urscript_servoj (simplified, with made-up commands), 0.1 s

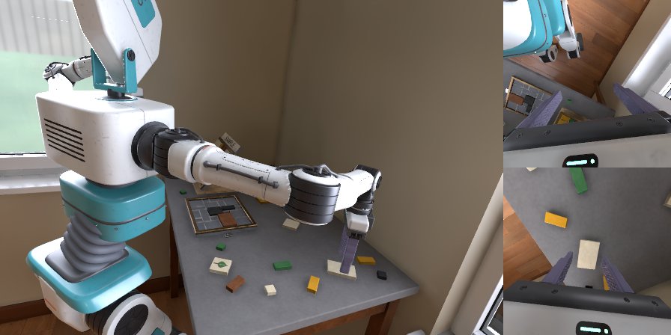R joints 85 90 -93 86 -89 82 -113, 364 -594 45, 0 0 -100, 95 31 0, 70. L joints 125 65 -84 134 128 -105 75, 260 239 272, 0 0 -100, 0 100 0, 128. Torso joints 346. Base. Camera -354 -678 548, 81 48 -35, 54 -84 9
right: servoj([1.4850, 1.5717, -1.6308, 1.4924, -1.5560, 1.4266, -1.9700])
right: rq_move(115)
left: servoj([2.1901, 1.1260, -1.4703, 2.3329, 2.2391, -1.8372, 1.3140])
left: rq_move(0)
set_torso([0.346])
set_base([0.000, 0.000, 0.0000])

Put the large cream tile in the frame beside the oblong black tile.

right: servoj([1.4801, 1.5719, -1.6342, 1.4975, -1.5627, 1.4159, -1.9700])
set_base([0.000, 0.000, 0.0002])
